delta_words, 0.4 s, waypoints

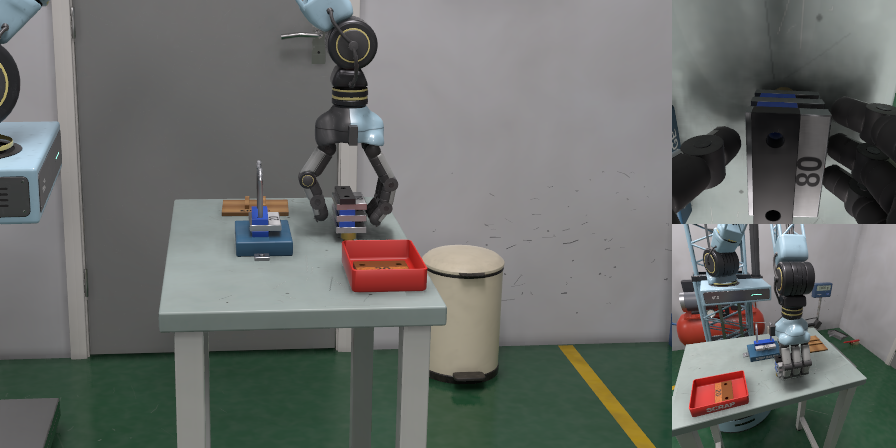R 27 485 1820, 0 100 0, 100 0 9, 66, tips 0 -46 176, 30 43 178, 0 43 178, -30 43 178. Camera 533, 0 27 96, 100 -1 0

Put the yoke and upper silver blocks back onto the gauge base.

R down 14 tipaway 0 open 1t500499500i500500500m500500500r500500500
